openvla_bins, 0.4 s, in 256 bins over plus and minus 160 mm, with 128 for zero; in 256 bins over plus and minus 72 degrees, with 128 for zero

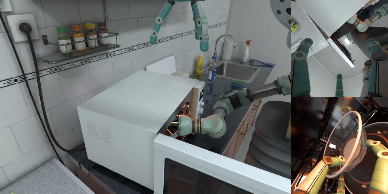R 56 122 832, -97 0 25, 11 89 44, 99, tips 0 23 122, 61 44 144, -60 44 144. L 102 -150 486, 2 89 46, 63 -37 69, 142, tips 0 82 147, 71 -41 147, -71 -41 147. Camera 675, -2 -89 -46

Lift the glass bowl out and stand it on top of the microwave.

128 127 128 128 128 128 152 128 128 128 128 128 128 128 128 128 128 128 128 128 128 128 255 128 128 128 128 128 128 128 128 128
